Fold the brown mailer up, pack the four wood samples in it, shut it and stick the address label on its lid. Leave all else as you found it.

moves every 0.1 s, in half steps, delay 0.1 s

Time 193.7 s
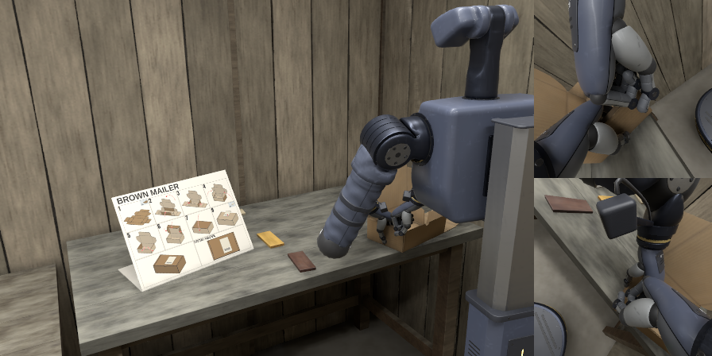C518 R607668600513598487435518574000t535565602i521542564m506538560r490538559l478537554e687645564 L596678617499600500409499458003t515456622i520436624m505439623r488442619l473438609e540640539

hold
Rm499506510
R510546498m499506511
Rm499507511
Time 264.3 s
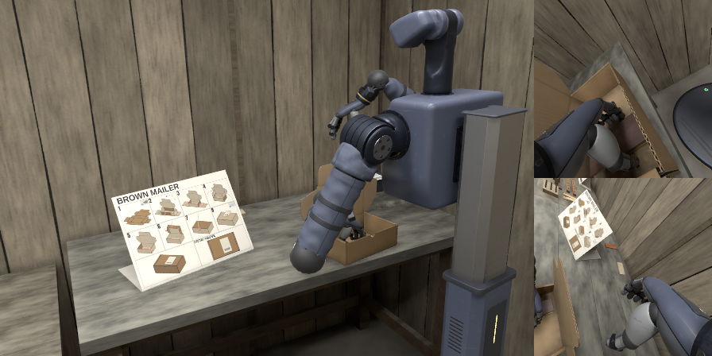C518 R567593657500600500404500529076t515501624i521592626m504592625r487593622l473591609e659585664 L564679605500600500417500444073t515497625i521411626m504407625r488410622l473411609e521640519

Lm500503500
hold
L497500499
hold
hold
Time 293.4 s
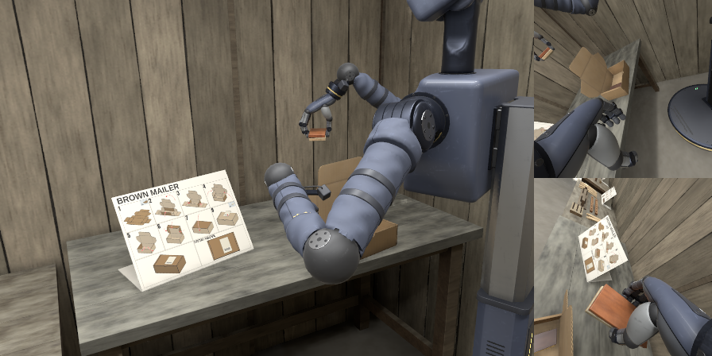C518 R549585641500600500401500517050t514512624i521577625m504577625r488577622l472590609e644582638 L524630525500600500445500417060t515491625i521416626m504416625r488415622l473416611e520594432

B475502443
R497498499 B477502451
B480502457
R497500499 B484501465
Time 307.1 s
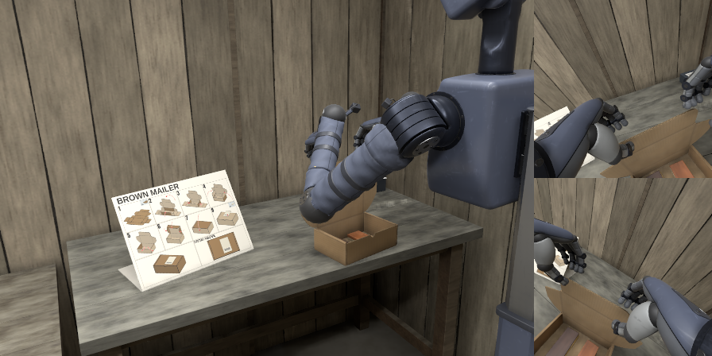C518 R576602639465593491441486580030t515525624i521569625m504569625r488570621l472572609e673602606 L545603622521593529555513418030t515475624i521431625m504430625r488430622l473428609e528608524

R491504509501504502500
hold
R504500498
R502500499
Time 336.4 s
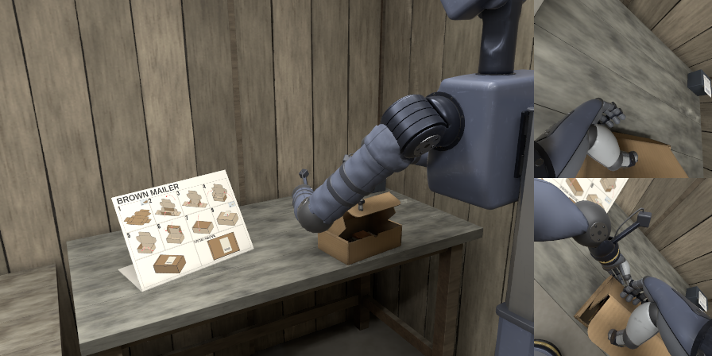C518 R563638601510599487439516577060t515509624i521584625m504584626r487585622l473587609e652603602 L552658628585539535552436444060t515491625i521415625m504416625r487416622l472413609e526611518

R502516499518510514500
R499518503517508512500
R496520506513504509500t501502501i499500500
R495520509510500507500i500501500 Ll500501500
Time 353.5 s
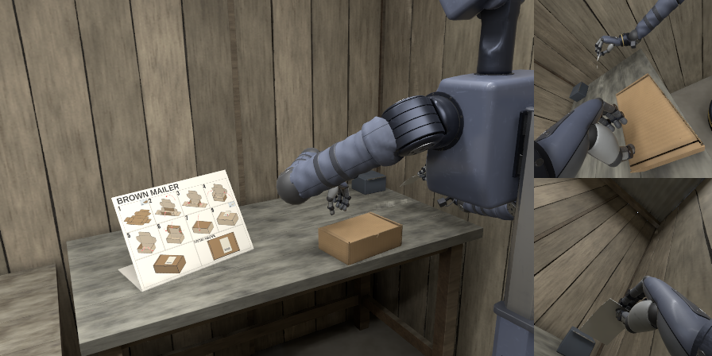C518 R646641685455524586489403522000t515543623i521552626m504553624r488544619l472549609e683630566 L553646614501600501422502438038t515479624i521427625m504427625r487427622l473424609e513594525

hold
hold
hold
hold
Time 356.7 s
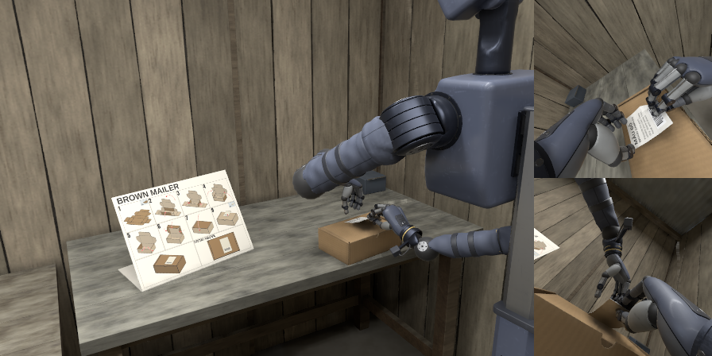C518 R582655611451539578479408533000t515543623i521552626m504553624r488544619l472549609e675632525 L570651627501600501422502438038t515479624i521427625m504427625r487427622l473424609e528596539

R501506497484500490500e499494478 L510538507
L504530503502500499500
L500524500
L500518500
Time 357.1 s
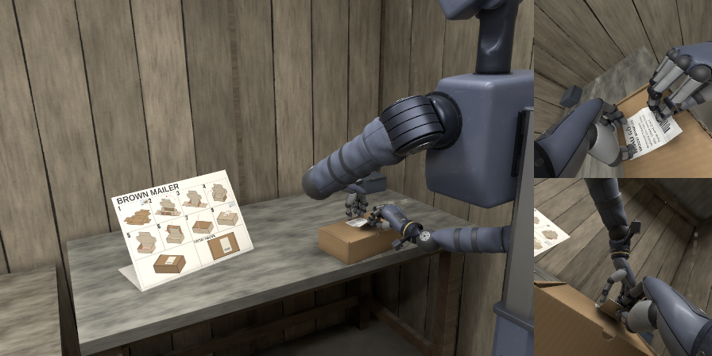C518 R582657611454550574473413542000t515543623i521552626m504553624r488545620l472549609e675631522 L572659628501600501421501438038t515479624i521427625m504427625r487427622l473424609e531599540

Rt502522490i498480490 L500508500
hold
hold
R500500500498500501500 L498508501
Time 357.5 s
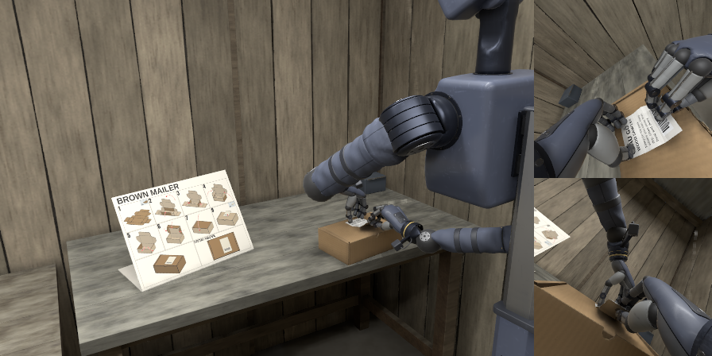C518 R583657610454550574473413542000t515543623i522552626m504553624r488545620l472549609e675631523 L572660628501600501421502438038t515480624i521427625m504427625r487427622l473424609e532599540

L497512499
L499514498
Rm501491495r501498499
L499498498
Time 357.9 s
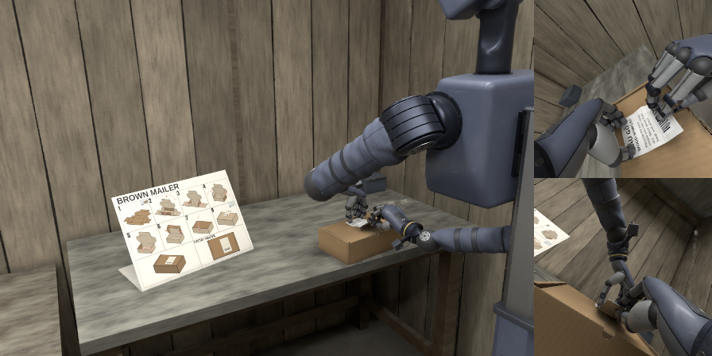C518 R583657610454550574474413542000t515542623i522551625m505553624r488545620l472549609e675631522 L572660628501600501421501438038t515480624i521427625m504427625r487427622l473424609e532599540

L500484496
L507480488
L515486475
L518494467
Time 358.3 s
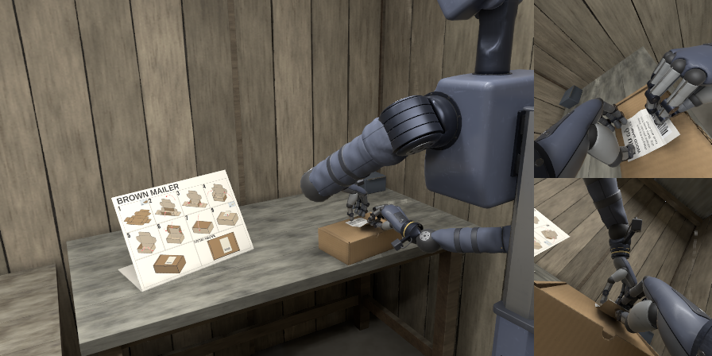C518 R583657610454550573474413543000t516542623i522551625m506553624r489545619l472549609e675631522 L573657625501600501421502438038t515479624i521427625m504427625r487427622l473424609e529599538

Rt501517493i497485493m499493497r500499499 L518498472
Rt500506498i499495498m500498499r500499500 L509510482
R500498500t500499500i501501500m500501500r500501500l500501500e507502506 L504520494
R501496502t500498500i501502500m501502500r500502500l500503500e509502509 L500526500
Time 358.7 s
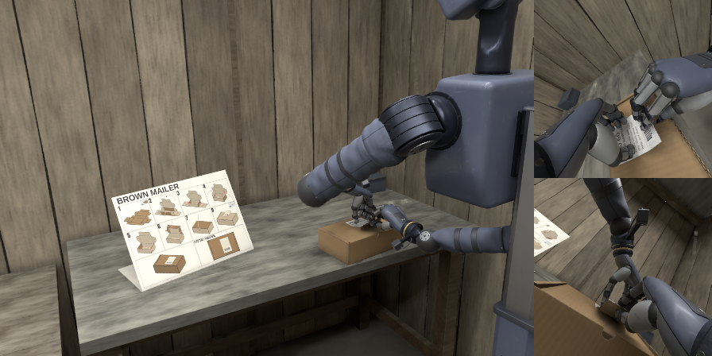C518 R583657610454550573473413542000t515542624i522553626m505554624r489545620l472550609e675631523 L576659621501600501421502438038t515479624i521427625m504427625r487427622l473424609e528601535

R501496502t500497500i501503500m501503500r500504500l500504500e506502508 L501524502
R500494500t499498499i500505500m501504500r500505500l500505500 L499522498
R500492500t499493499i500512500m499510501r500516502l500514500
R500492500t499494499i499510500m498508501r500514501l500512500
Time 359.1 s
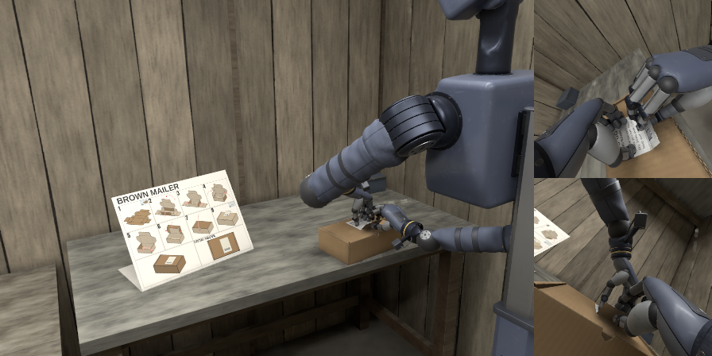C518 R583656611454550573473413542013t515531625i523559625m506559624r488553620l472557610e676632524 L576660622501600501421502438038t516480624i521427625m504427625r487427622l473424609e529601535

R500494500t500495499l500507500 Lm500500501
R500494500t500498499i499502500m499502500r499506501l500505500 Lt498499500
R501494497e508500503
R505494491t500503499e516500501
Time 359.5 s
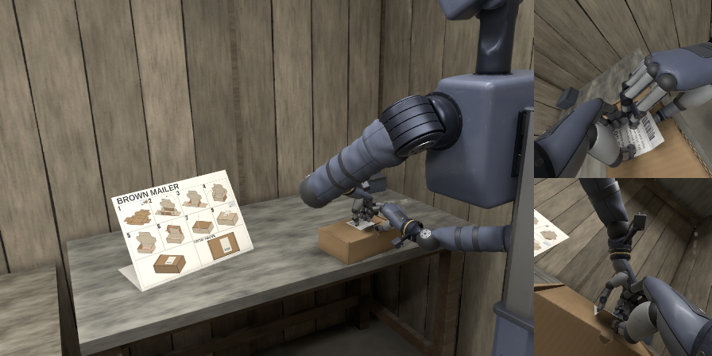C518 R583656610454550573474413542027t515523624i521565625m504565625r488565622l472567609e677632524 L576660622501600501421502438038t516480624i521427625m504427625r487427622l473424609e529601535

R509494482t500505499e519496493
R513494476t500506499 Lt497499500
R515494475t500507499 Lm499499501
R513494476t500508499
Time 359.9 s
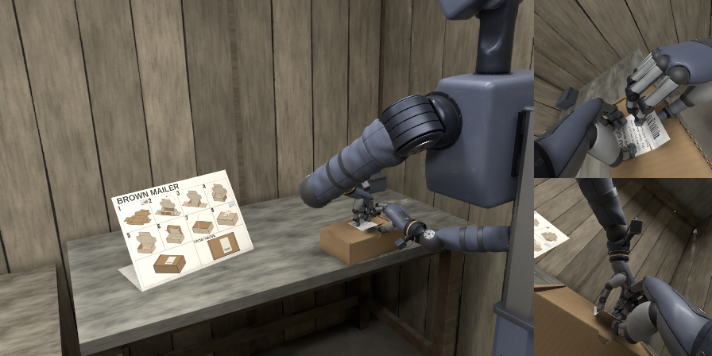C518 R585655607454550573474413542027t515523625i521565625m504565625r488566622l472568609e680631523 L577660622501600501421502438037t517479624i521427625m504428625r487427622l473424609e529601535

R513492476t500508498 Lt495500500m499498501
R514494478t500508498
R514494478t500508498 Lt495501501m500497501
R513492476t500509498 Lt494502501
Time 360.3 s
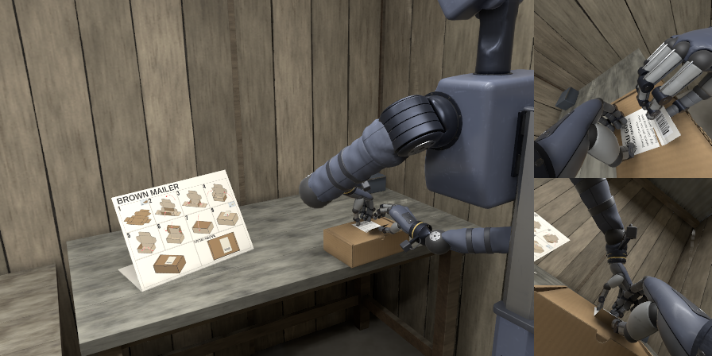C518 R588654602454550574474413542020t515530623i521565625m504565625r488566622l472568609e684629519 L576660622501600501421502438035t516478624i521427625m504428625r487427622l473424609e529601535

R511498482t500500501
R506502493t500497501
Rt500496501 Lt495504500m500498501
R497502504
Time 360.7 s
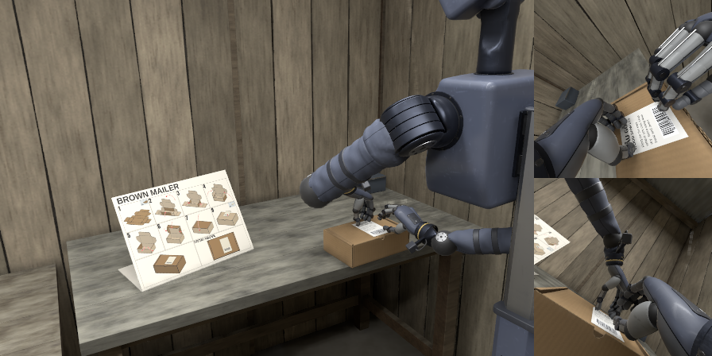C518 R590654599454550573474413542021t515530624i521565625m504565625r488566622l472568609e686628517 L577660621501600501421502438035t516477624i521427625m504427625r487427622l473424609e529601535

Lt494505500
Lm500497501
hold
R498502505 Lt494505500
hold
R498504505 Lt494506500
Lt494506501m501496502
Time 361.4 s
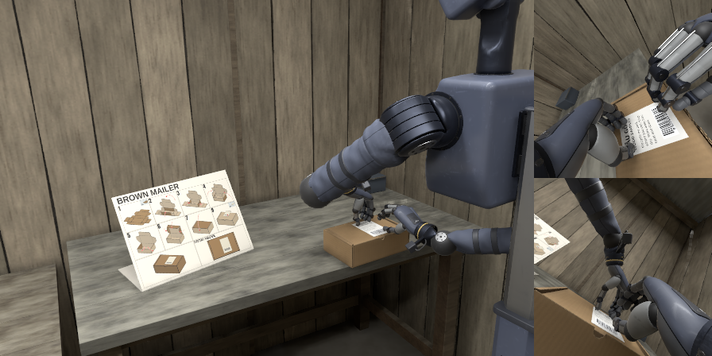C518 R590654599454550573474413542022t515529624i521565625m504565625r488566622l472568609e685628517 L577660622501600501421502438036t515478624i521427625m504427625r487427622l473424609e529601535

hold
Lt494507501
R506502484 L493512499
R519508451 L493500499m500496501
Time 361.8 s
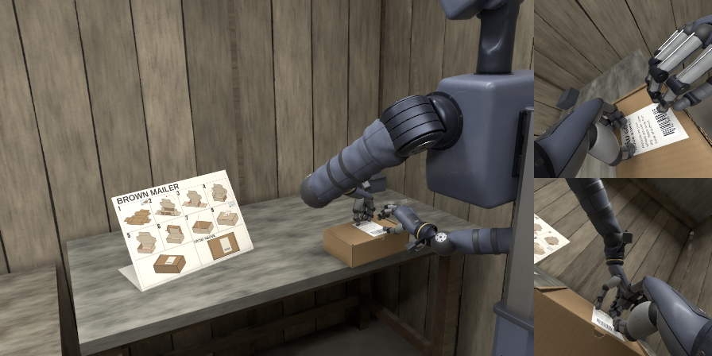C518 R590654598454550573474413542022t515529624i521565625m504565625r488566622l472568609e686628516 L576660622501600501421502438038t514479625i521427625m505427626r487427622l473424609e529601535

R523524441497502499500 L496488500t495506500
R513546456494504496500 L498476501t499502500
R502566475490506493500 L497476504t504488500i500508500m500510499r500509500l500508500
R496580491489506492500 L493486514500502500500t505485500i500511500m500514499r500512500l500512500
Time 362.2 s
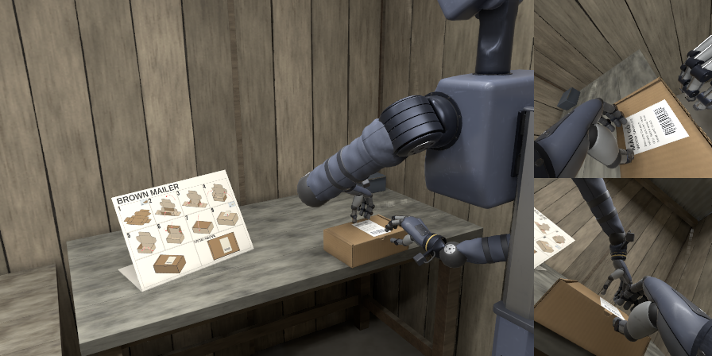C518 R593664588457554572473416547022t515529624i521565625m504565625r488566622l472568609e687626512 L576656622501600501421502438040t511482625i521429625m504426626r487429622l473426609e527600535

R490566507490506493500e470512516 L492496521t504485499i500510500m500513499r500506499
R485530520e477512517 L492498521500504500500t503490498i500504499m500503499r500504499l500505500
R484506527 L492498521t501498500i500502500m500503500r500502500
R485500529 L491498519500502500500t501495498i500504499m500502499
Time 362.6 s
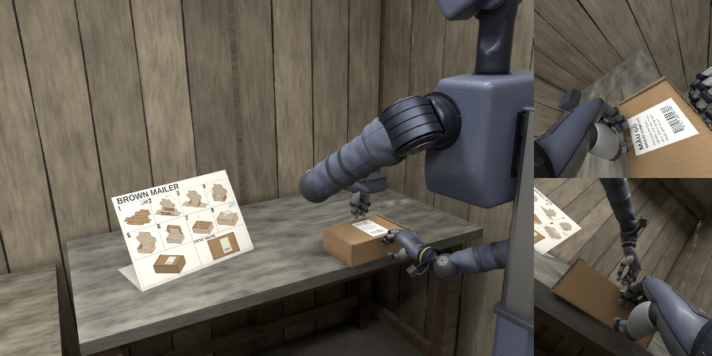C518 R591673592461558571472419551021t515529624i521565625m504565625r488566622l472568609e682628515 L574656626501600501420502440015t515467624i521438625m504437625r487438621l473436609e529598539

R483500530 L491498519500502500500t502485495i500509497m500506498
R484500532 L490498522500502500500t500497500i500501500m500501500
R484500532m500501501e490510531 L492498521500504500500t500494499i500502500m500502500
R483500530e493510536 L492498521t499506502i500496502m500498501
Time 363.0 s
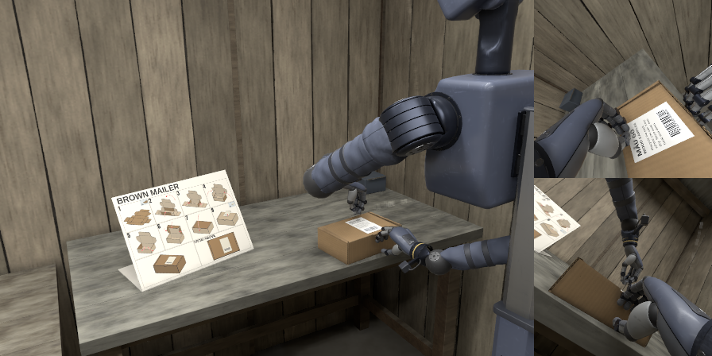C518 R587673598461558571472419551021t515529624i521565625m504565625r488566622l472568609e678630520 L572655631501600501419502442003t516460622i521443624m504441625r487439622l473436609e533596543

R487500524 L494498516t499507502i500497501
L496500506
R498500501
hold
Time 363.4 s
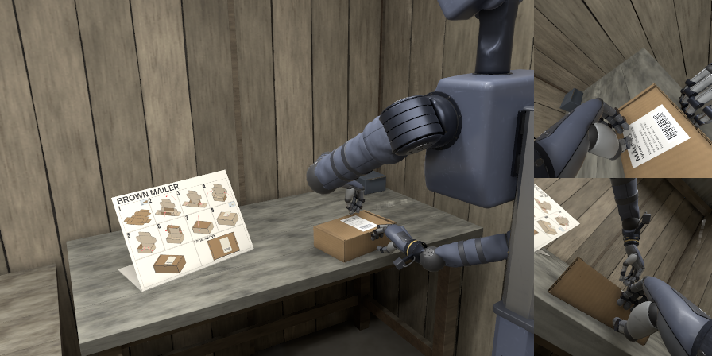C518 R585673601461559571472419551022t515529624i521565625m504566626r488566622l472568609e677631523 L571655633501600501418502442012t515466624i521440625m504439625r487439622l473436609e534595545

hold
hold
hold
R503500496 L500500500
hold
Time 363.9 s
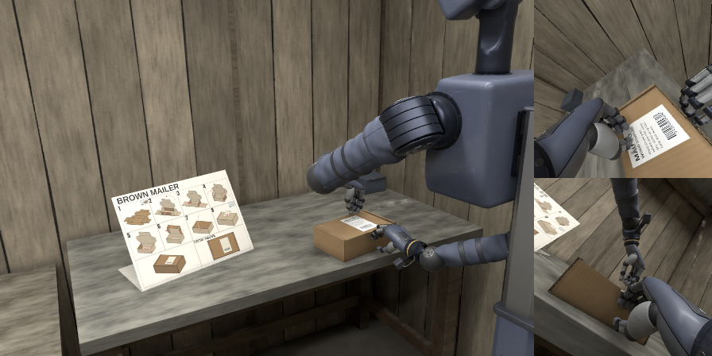C518 R585673601461559571472419551022t515529624i521565625m504566626r488566622l472568609e677631523 L571655633501600501418502442012t515467624i521440625m504439625r487439622l473436609e534595545

hold
hold
R504500505500494500500 L487512506500492500500
R508500507500490500500 L476524509500484500500
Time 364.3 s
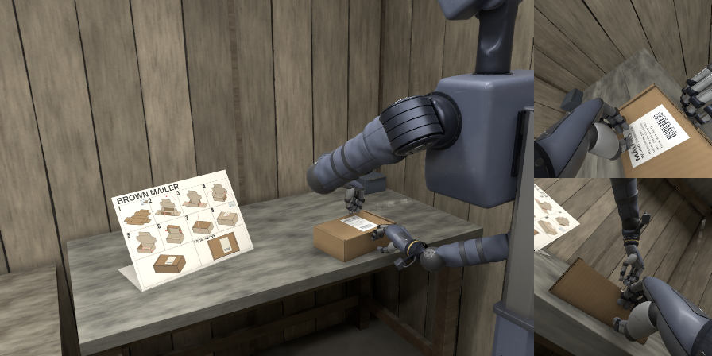C518 R586673601460559571471419551022t515529624i521565625m504566626r488566622l472568609e678631524 L571655633501600501419502442012t515467624i521440625m504439625r487439622l473436609e535595545

R511498508500490500500 L483524506500488500500
R511500508500490500500 L492518502
L498516501
L501514497
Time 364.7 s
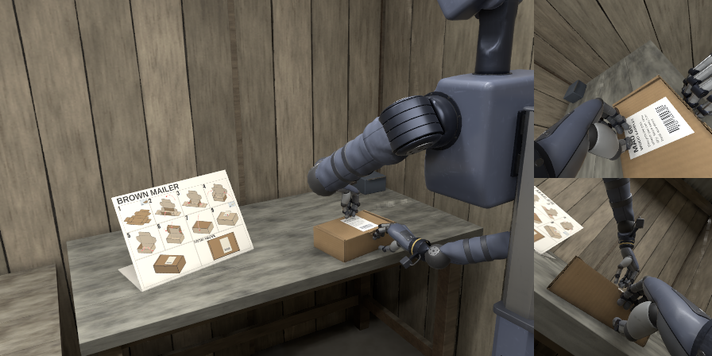C518 R588673603455559568467419549022t515529624i521565625m504566626r488566622l472568609e683631527 L567660634501600501423502436012t515467624i521440625m504439625r487439622l473436609e536597544

L510512484
R499500503 L519512469e475512474
L525510459t503500500
L526510457t504501500
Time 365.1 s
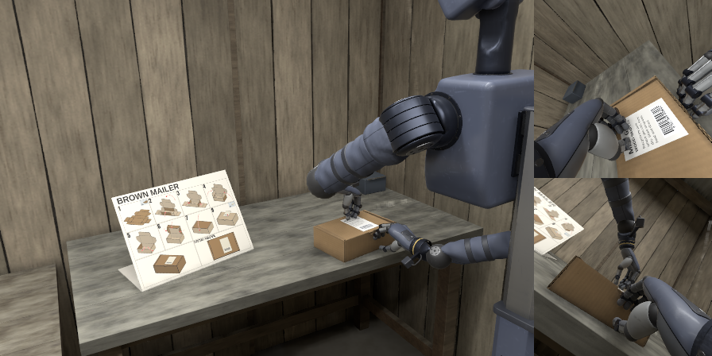C518 R587673603455558568467419549022t515529624i521565625m504565626r488566622l472568609e683632527 L570660631501600502423502436011t512465624i521440625m504439625r487439622l473436609e531598540

L525508459t505502501
Rm500500499 L523506460t504503501
L525506459t504503501
L525506459t503503501
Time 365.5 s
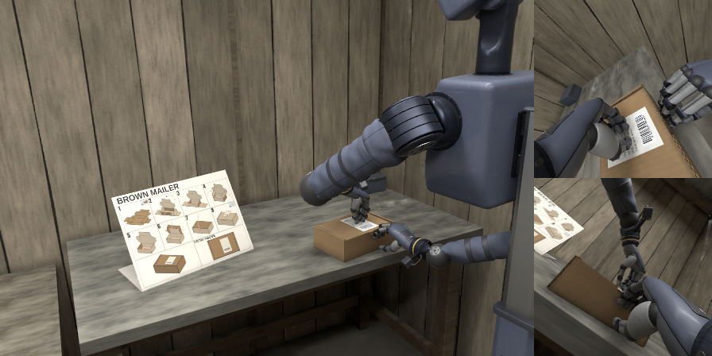C518 R588673603455558568467419549022t515529624i521565625m504565625r488566622l472568609e683632527 L575661622501600502423502436011t515466624i521440625m504439625r487439622l473436609e527601534

L525504459t502503501
Rm500501501 L522504463
L514504478
L505500491t500501501
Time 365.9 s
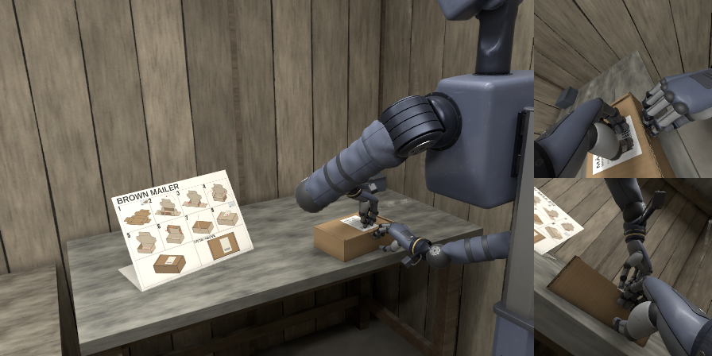C518 R588672603455558568467419549022t515529624i521565625m504565625r488566622l472568609e683632527 L580661615501600502423502436013t516468624i521440625m504439625r487439622l473436609e525603530

L501490497
L500478500
L500470500t499499499
L497470504t499502499i500496500m500496500r500497500l500497500
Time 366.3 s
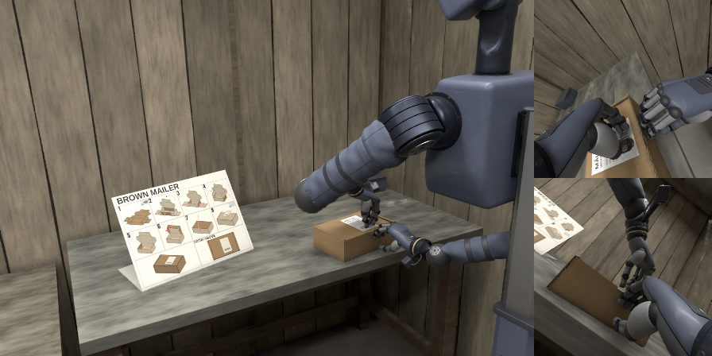C518 R587672603455558568467419549022t515529624i521565625m504565625r488566622l472568609e683632527 L581658614501600501423502436014t516469625i521440625m504439625r487439622l473436609e524602530

Rm499500500 L487482519t499511499i500488500m500488500r500488500l500490500
L475496536i500488500m500488500l500490500
L470502545l500492500
L471502547
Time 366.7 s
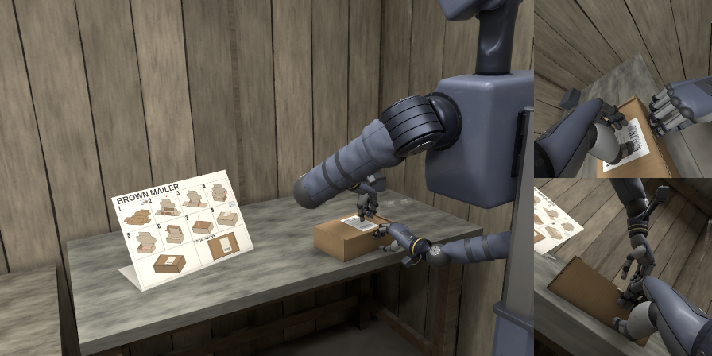C518 R587672603455559568467419549022t515529624i521565625m503565625r488566622l472568609e683632527 L577655620501600501423501436035t515478624i521428625m504428625r487428622l473427609e526600534

Rm501500500 L470502545r500499500
L470502545
L471502547
L473504541
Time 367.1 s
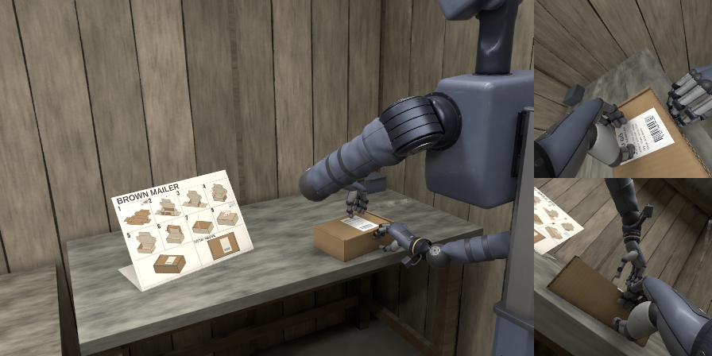C518 R587672603455558568467419549022t515529624i521565625m504565625r488566622l472568609e683632527 L570655630501600501423502436038t515479624i521427625m504426625r487426622l473425609e531597542

L483500526
hold
hold
hold
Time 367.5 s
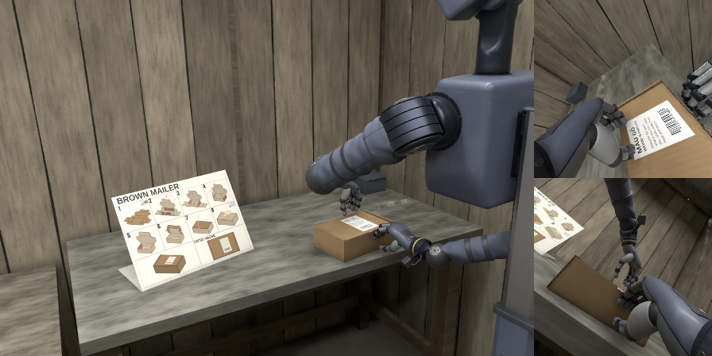C518 R588672603455558568467419549022t515529624i521565625m504565625r488566622l472568609e683632527 L567655634501600501423502436038t515480624i521427625m504426625r487426622l473425609e533595544

L498518501
L499532503
L501530502
L502520499
